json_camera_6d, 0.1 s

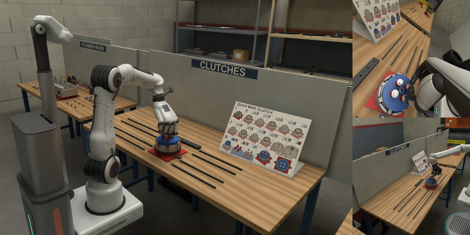R -50 97 1510, -13 86 49, 62 46 -63, 0, tips 24 52 155, 26 80 156, 9 63 91, -14 59 81, -31 59 73. Base. Camera 755, 2 -93 -36
{"arm": {"position": [-0.050, 0.097, 1.510], "rotation": [0.772, -0.224, 0.596, 0.623, 0.458, -0.634], "gripper": 0.000, "thumb": [0.024, 0.052, 0.155], "index": [0.026, 0.080, 0.156], "middle": [0.009, 0.063, 0.091], "ring": [-0.014, 0.059, 0.081], "little": [-0.031, 0.059, 0.073]}, "base": [0.000, 0.000, 0.000]}

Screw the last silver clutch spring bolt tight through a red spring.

{"arm": {"position": [-0.049, 0.098, 1.514], "rotation": [0.972, -0.066, 0.224, 0.225, 0.520, -0.824], "gripper": 0.000, "thumb": [0.029, 0.079, 0.138], "index": [0.031, 0.056, 0.141], "middle": [0.009, 0.064, 0.090], "ring": [-0.014, 0.061, 0.080], "little": [-0.030, 0.059, 0.073]}, "base": [0.000, 0.000, 0.000]}
